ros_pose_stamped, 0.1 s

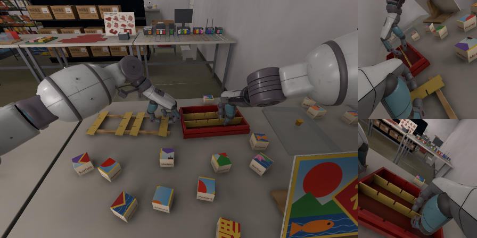R 659 -365 39, 9 -2 -100, 96 -27 9, 12, tips 22 42 153, 33 74 154, 6 75 154. L 746 -131 10, 0 0 -100, 36 93 0, 13, tips 25 -33 133, 26 -80 135, 9 -55 90. Base. Camera 267 -28 429, 73 -25 -63, -33 -94 0
right_pose: {position: {x: 0.6588, y: -0.3654, z: 0.0388}, orientation: {x: 0.795, y: 0.605, z: 0.032, w: 0.035}}
right_gripper: {position: 0.0117}
right_thumb: {thumb_x: 0.0220, thumb_y: 0.0422, thumb_z: 0.1526}
right_index: {index_x: 0.0326, index_y: 0.0736, index_z: 0.1541}
right_middle: {middle_x: 0.0063, middle_y: 0.0749, middle_z: 0.1539}
left_pose: {position: {x: 0.7456, y: -0.1311, z: 0.0101}, orientation: {x: 0.184, y: 0.983, z: -0.001, w: 0.000}}
left_gripper: {position: 0.0134}
left_thumb: {thumb_x: 0.0245, thumb_y: -0.0335, thumb_z: 0.1329}
left_index: {index_x: 0.0263, index_y: -0.0799, index_z: 0.1347}
left_middle: {middle_x: 0.0088, middle_y: -0.0546, middle_z: 0.0899}
base: {forward: 0.0000, left: 0.0000, turn_left: 0.000}

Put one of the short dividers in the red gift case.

right_pose: {position: {x: 0.6588, y: -0.3654, z: 0.0568}, orientation: {x: 0.795, y: 0.605, z: 0.032, w: 0.035}}
right_gripper: {position: 0.0265}
right_thumb: {thumb_x: 0.0220, thumb_y: 0.0345, thumb_z: 0.1534}
right_index: {index_x: 0.0308, index_y: 0.0817, index_z: 0.1549}
right_middle: {middle_x: 0.0063, middle_y: 0.0813, middle_z: 0.1544}
left_pose: {position: {x: 0.7456, y: -0.1311, z: 0.0261}, orientation: {x: 0.185, y: 0.983, z: -0.001, w: 0.000}}
left_gripper: {position: 0.0000}
left_thumb: {thumb_x: 0.0248, thumb_y: -0.0360, thumb_z: 0.1325}
left_index: {index_x: 0.0268, index_y: -0.0764, index_z: 0.1345}
left_middle: {middle_x: 0.0088, middle_y: -0.0546, middle_z: 0.0859}
